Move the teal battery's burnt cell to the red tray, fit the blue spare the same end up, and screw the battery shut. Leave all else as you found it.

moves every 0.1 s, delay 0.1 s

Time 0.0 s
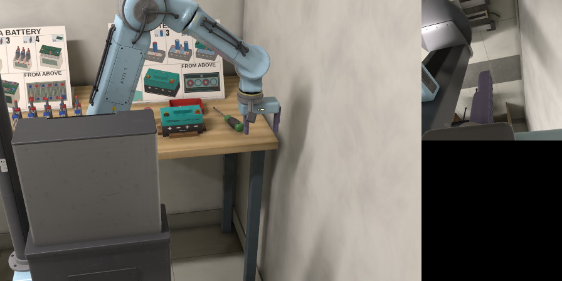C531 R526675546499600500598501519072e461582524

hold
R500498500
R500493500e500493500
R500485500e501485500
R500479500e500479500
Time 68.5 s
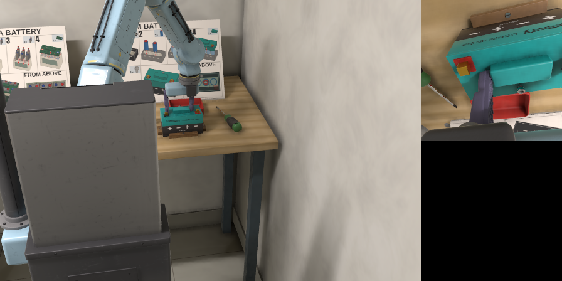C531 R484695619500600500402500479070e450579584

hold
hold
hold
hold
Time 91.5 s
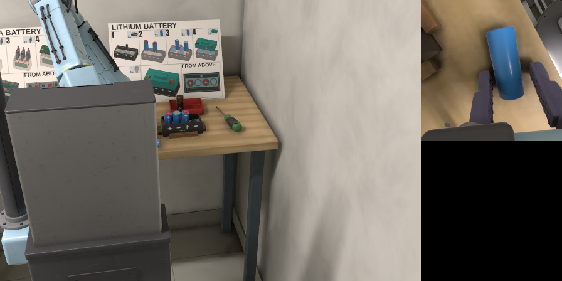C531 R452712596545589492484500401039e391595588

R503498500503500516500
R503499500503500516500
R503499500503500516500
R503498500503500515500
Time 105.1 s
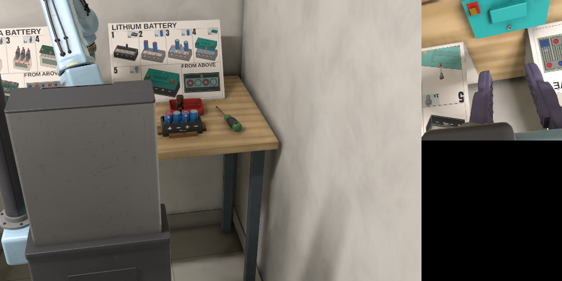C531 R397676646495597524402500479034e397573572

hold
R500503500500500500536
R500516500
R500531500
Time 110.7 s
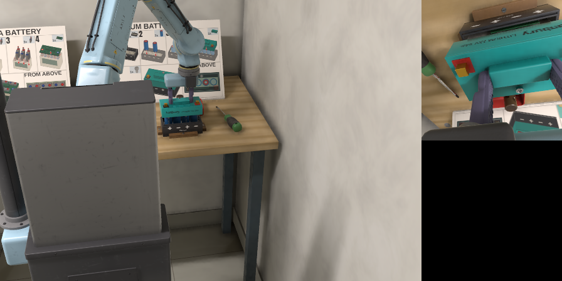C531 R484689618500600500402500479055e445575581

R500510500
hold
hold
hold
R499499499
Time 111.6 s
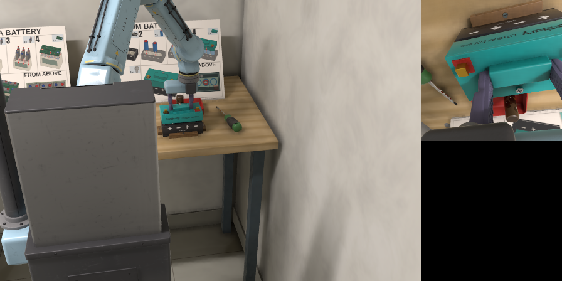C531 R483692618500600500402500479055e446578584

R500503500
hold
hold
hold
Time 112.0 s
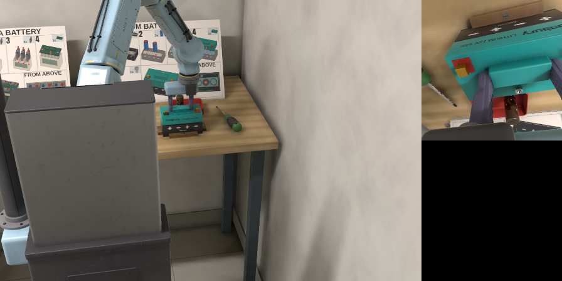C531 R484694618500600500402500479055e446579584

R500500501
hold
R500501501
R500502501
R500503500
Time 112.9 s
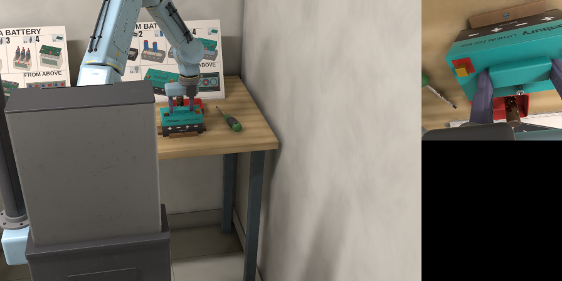C531 R484695618499600500402499479055e447580585

R500501500500500500511
hold
R500501500
hold
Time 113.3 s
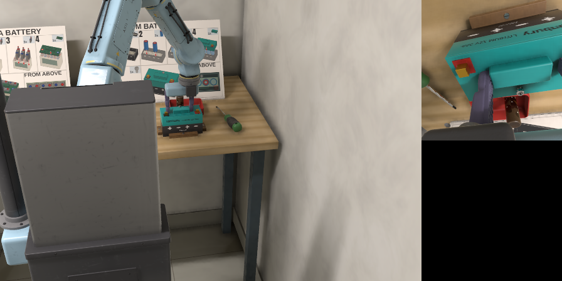C531 R484695618499600500402499479066e447580585

R501501500
R502501501
R503501501
hold
hold
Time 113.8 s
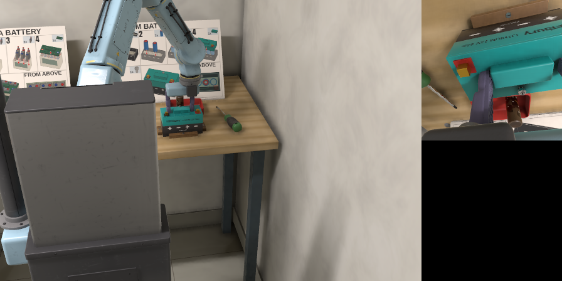C531 R484695619499600500402499479066e447580585

R501501500
hold
R501495500
R501485500
R504479501503499500500
R511482503508498501500
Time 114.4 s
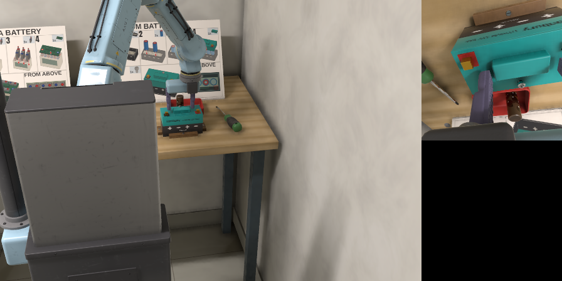C531 R485691619499600500402499479066e447578584

R520488505513498503500
R526492507518497505500e544492476
R530495507522496506500e551496474
R532498507523496506500e553502474
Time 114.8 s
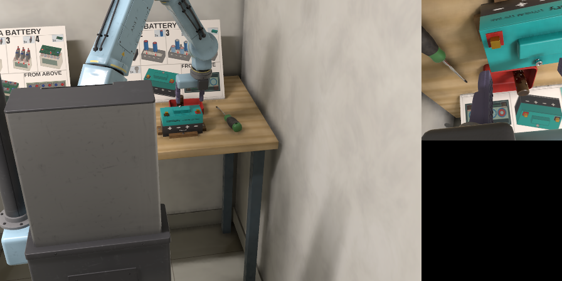C531 R493686621494597522403499475066e458573576

R533500508522496506500e553509476
R532501508522496506486e549514479
R533504508524496507500e553522479
R535508508525495508500
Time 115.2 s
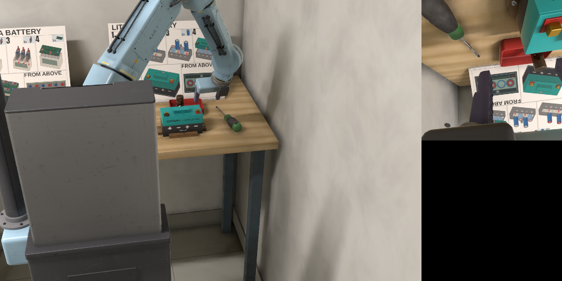C531 R507686625483584551405500469058e479576566

R536511507526495509500
R533516506524496509500
R528522505520497507500
R519525504514498505500
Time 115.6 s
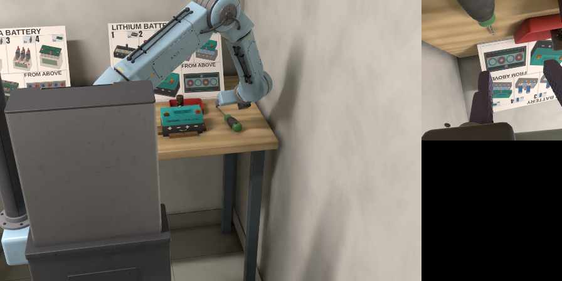C531 R521692628470559575407500463052e503592557

R510522502508499503500
R503513501
hold
hold
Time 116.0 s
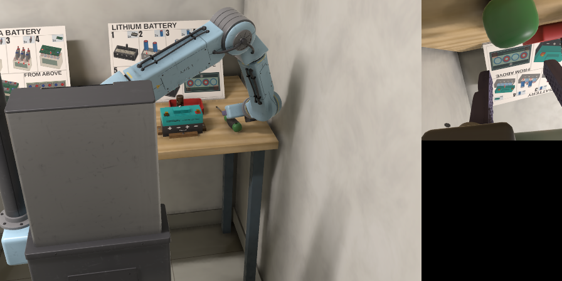C531 R525700629467550580408500462052e513606554

R499510500
R499520500500501500500
R499524500
R499522500
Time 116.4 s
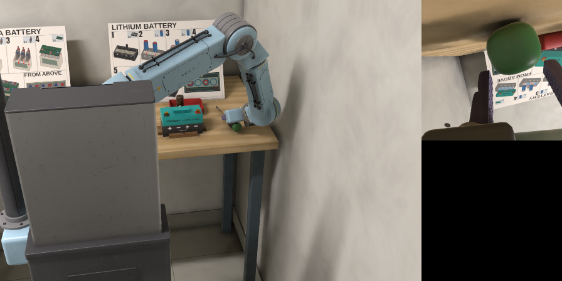C531 R525704629467550580407500462052e515609555

R498517499
R497511499
R498505499
R499502500
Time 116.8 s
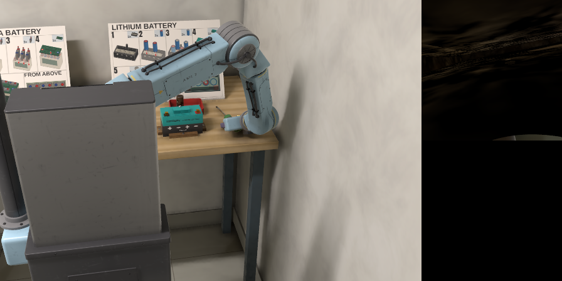C531 R524711628467550580407500462052e517615556

hold
R500500500500500500466
R500500500
hold
hold
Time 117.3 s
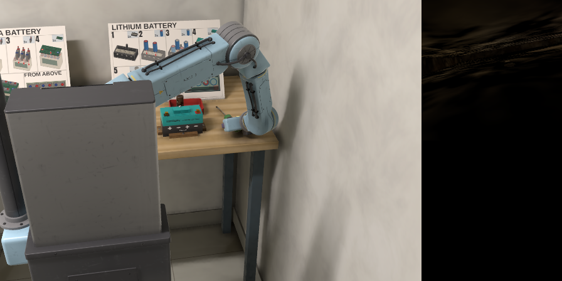C531 R524712628468550580407500462041e517615556

hold
hold
hold
hold
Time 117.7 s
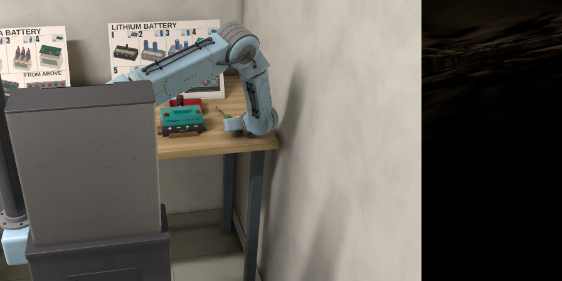C531 R524712628467550580407500462032e517615556

R500481500
R500461499498500499500
R499447498494497495500
R498442498489494490500e465441502
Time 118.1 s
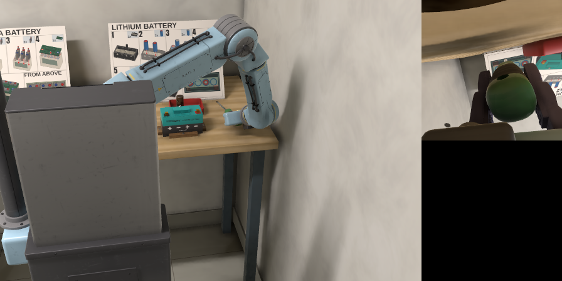C531 R524706628468550580407500463032e514608555

R494438500483491485500e450436507
R490439501477489480500e437440516
R486446505475489479500e432452522
R484453508477489479500e434466524
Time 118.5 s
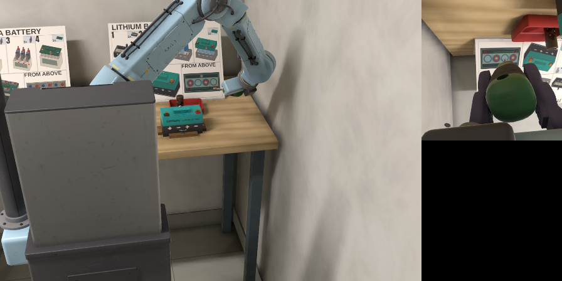C531 R522678627473575560414509450032e493582559

R482458510478489480500e439477523
R479461512477490480500
R475464514477490480500
R472468515477490480500
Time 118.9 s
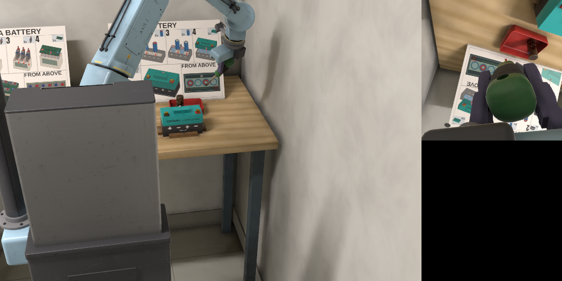C531 R515661630488594533425513435032e467571568

R470471516477489479500
R463474517476484477500
R456477518475480476500
R459483512482471479500e457499504
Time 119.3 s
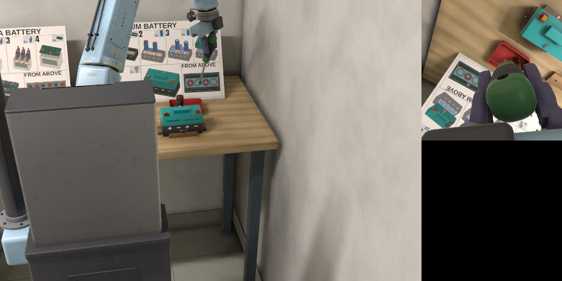C531 R501646637520598496445508417032e445571577

R466490503490458486500e473481480
R474494493496450493500e488469462
R478496489499449497500e500467455
R479497487500449499500
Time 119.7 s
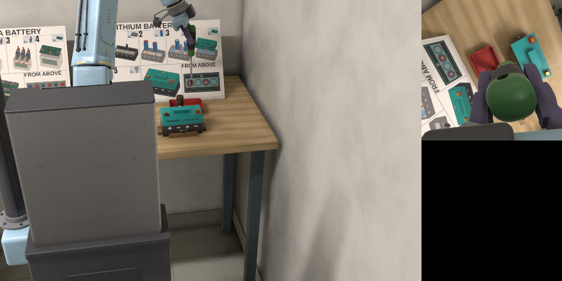C531 R486641639544590501501500400032e432564570

R480497485500449500500
R482497486500454500500
R486498488500462500500
R489498488500467500500
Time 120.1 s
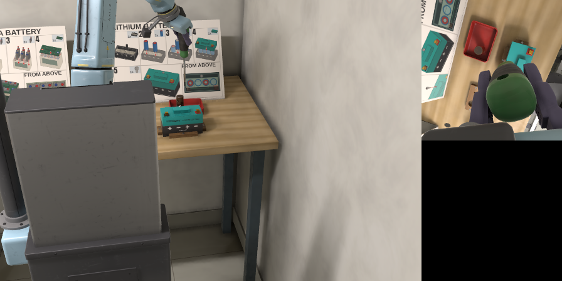C531 R478640633533589531568500427032e437553551

R490498489500470500500
R492499491500471500500
R495501492499472500500
R496501493500472500500
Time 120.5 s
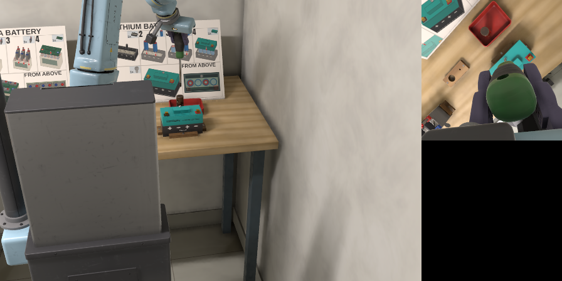C531 R473640628515589542594500466032e444550541

R496501493500472500500
R498502494500471500500
R499502496500471500500
R500503496500470500500
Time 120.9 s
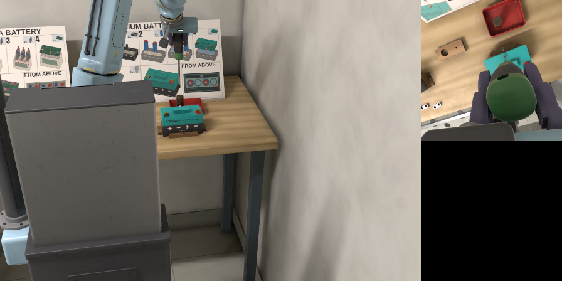C531 R471640625497589545600500507032e453551537

R500503495500466500500
R502504494500462500500
R503505493500457500500
R503506494500453500500
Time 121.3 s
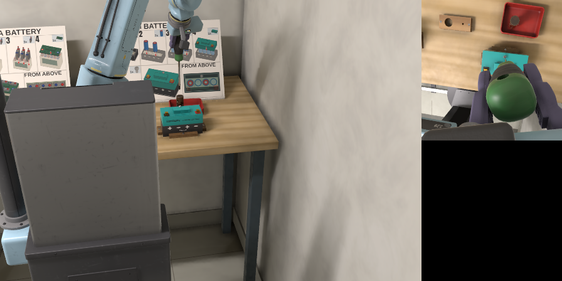C531 R471642623475590537583500555032e466554537

R504506494500450500500
R506506495500449500500
R506507496500453500500
R506512498500459500500
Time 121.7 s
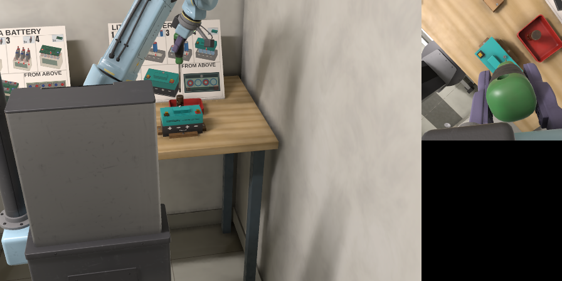C531 R473644620457589511525500597032e482564542

R504517499500469500500
R502522499500482500500
R501521499500493500500
R500512500
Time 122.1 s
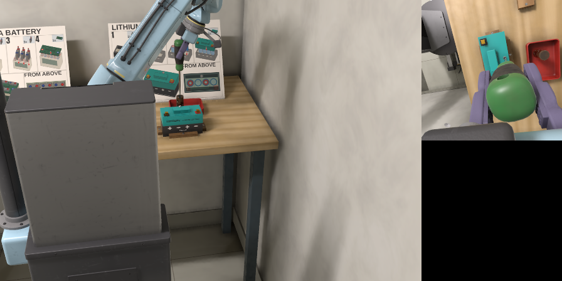C531 R475651620456589490479500598032e490573551

hold
hold
hold
R500503500
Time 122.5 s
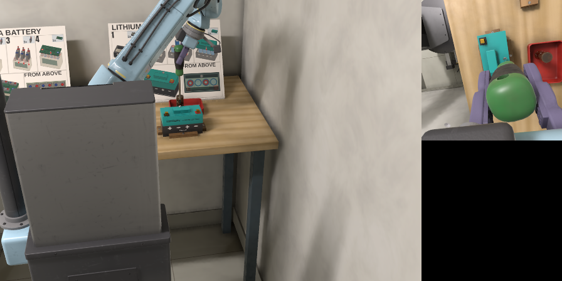C531 R475654620456589490477500597032e491575552

R500505499
R500506500
R500505500
R500505500
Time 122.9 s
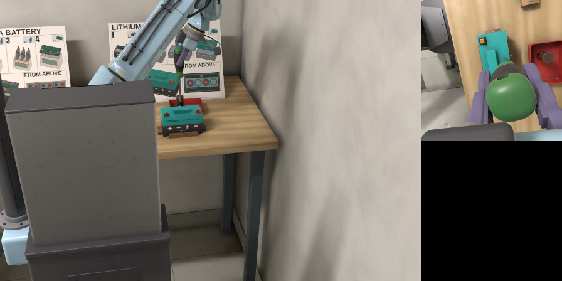C531 R475656620456589490477500597032e491575552

R500504500
hold
R500503500
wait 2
R497504502500523500500
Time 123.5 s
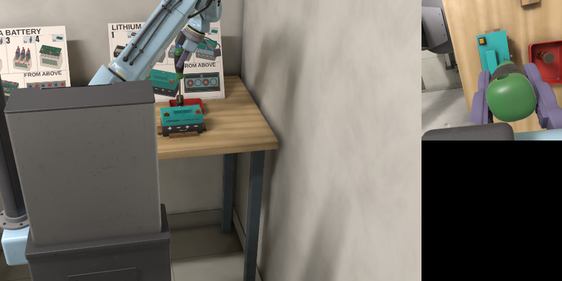C531 R475657620456589490478500597032e492576552

R493505503500546500500
R493505504501556500500
R493505506500557500500
R495505508499557500500
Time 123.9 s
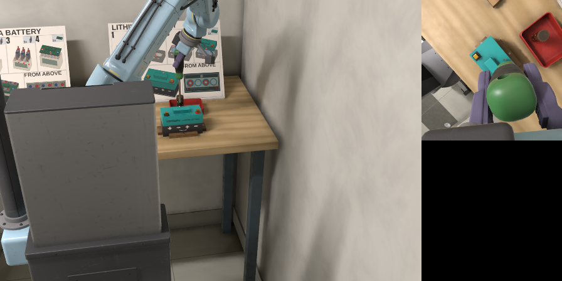C531 R472657621458589519541500591032e487568545

R496505508499555500500
R498505507499546500500
R499505505499535501500
R500505504499530501500
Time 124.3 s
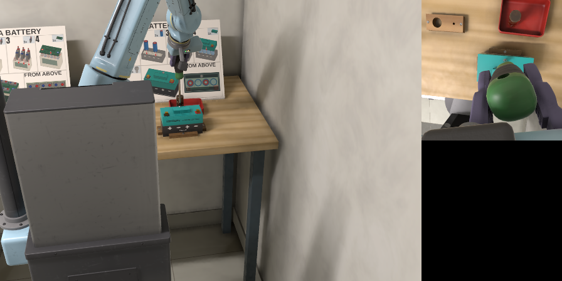C531 R471657624483589543592499540032e471558543

R500505504499529501500
R500505504499528501500
R501506504499524501500e475498513
R501506503499522501500e478500513
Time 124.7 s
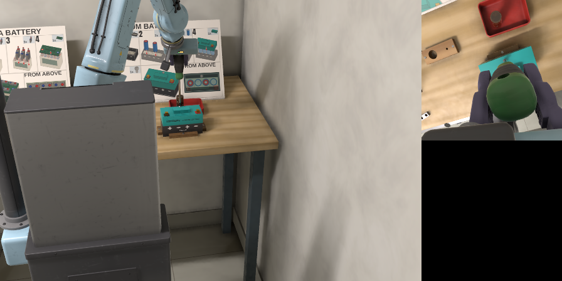C531 R471657626501589546600499499032e457555546

R501506503499522502500e476501514
R501506503499522502500e474502515
R500506503499523501500e473503516
R501506503499523501500
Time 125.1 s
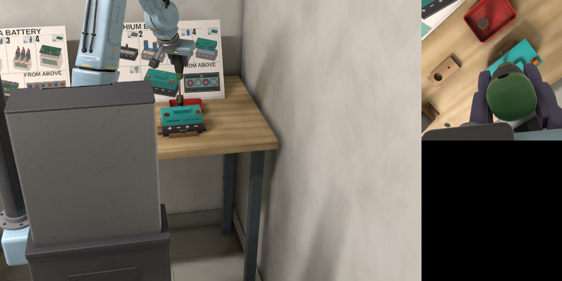C531 R472657627516589543594499467032e445554551

R502506503499524502500
R502506502500524502500e477507516
R501506502500524502500e480507515
R502506502500527502500e478510518
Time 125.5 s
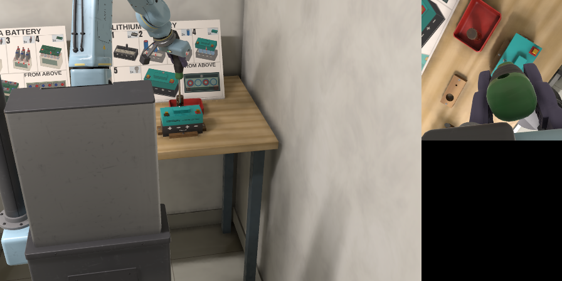C531 R473657628529589536580499440032e432556556

R503507502500534502500
R504507501500540502500
R506507500501546502500
R507507499501553502500
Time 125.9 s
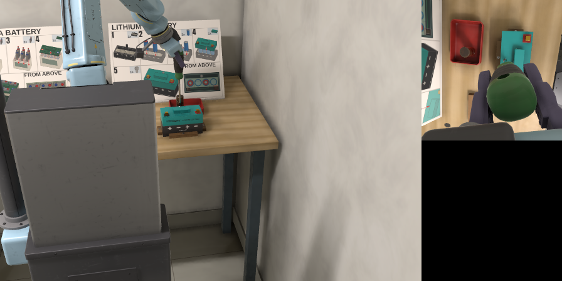C531 R475657628543589519543499409032e419561565

R507507497501557501500
R507507496501559501500
R506508494501559500500e503535535
R505508492501559500500
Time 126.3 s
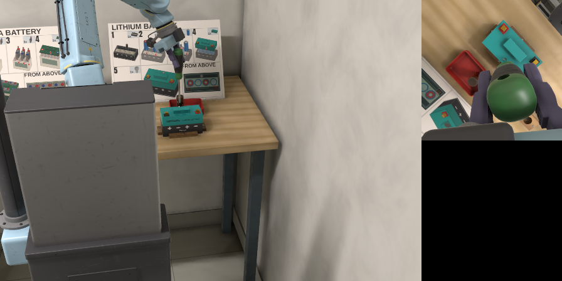C531 R479656627540589478453499412032e411575580

R503508491501559499500
R501508491501558499500
R500508493500543499500
R500508497500521499500
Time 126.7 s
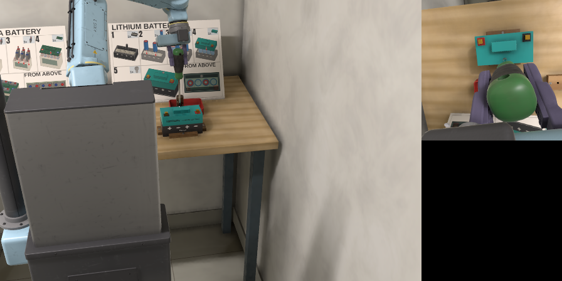C531 R480656624513589457405499469032e418587591

hold
hold
R500507500
R500500499
R499494500500496499500
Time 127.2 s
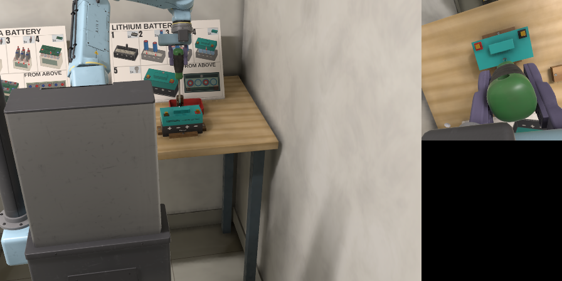C531 R480656623505589455401499487032e420589593

R500492502501476499500
R500494506501454500500
R497498509500444500500
R496499509499442499500
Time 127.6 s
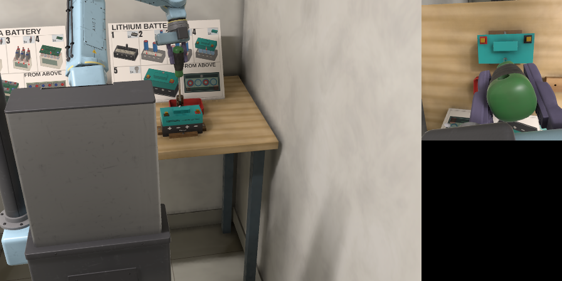C531 R480654624521590461411500453032e415583588

R494499508500442499500
R493499507500442500500
R492499505500441500500
R491499503500442500500
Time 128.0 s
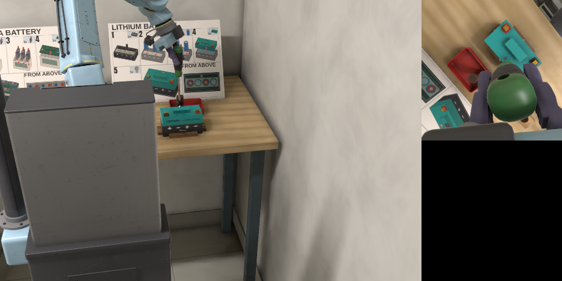C531 R478654628544589490478500402032e412571575

R491499501500448500500
R493499500500455499500
R494499499500459499500
R495499498500467500500
